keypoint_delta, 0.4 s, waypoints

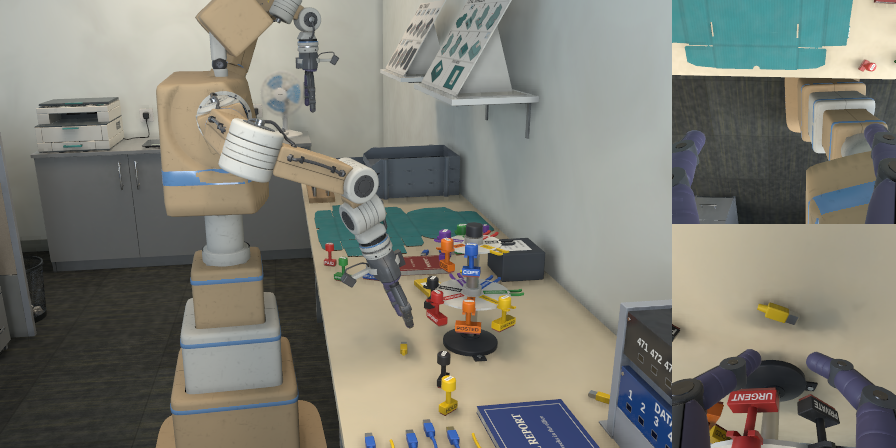R 120 559 1183, 34 94 8, -23 0 97, 37, tips 0 -27 146, 0 26 147. L -82 222 1910, -1 100 0, 15 1 -99, 126, tips 0 75 146, 0 -74 147. Base. Camera 635, -1 29 96, 100 3 0

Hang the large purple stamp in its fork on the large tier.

R496496504501500494499501502t500500500i500501500 L494500505501499500501501500 B436556591
